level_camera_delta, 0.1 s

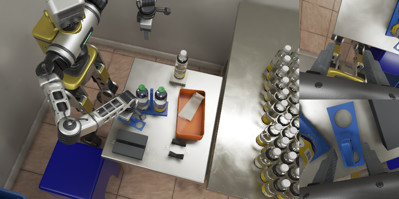R -95 1332 533, 0 100 0, -46 0 -89, 44. L -8 1066 847, 0 100 0, -16 0 -99, 50. Base. Camera 1393, 0 90 43, 100 0 0

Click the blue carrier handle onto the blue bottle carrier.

R500501501500500500460 L500500500 B500500500
